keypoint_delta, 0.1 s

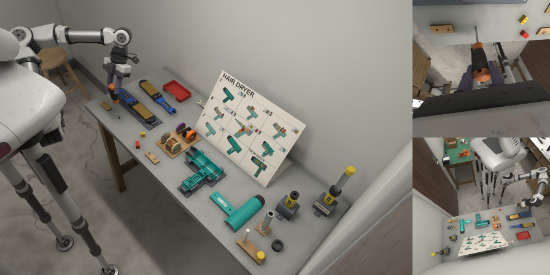R -338 841 987, -24 90 -37, 83 0 -55, 33. Base. Camera 1021, 5 75 66, 100 -7 0

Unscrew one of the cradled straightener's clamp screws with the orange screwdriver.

R486497482533520540526519545 B500500500
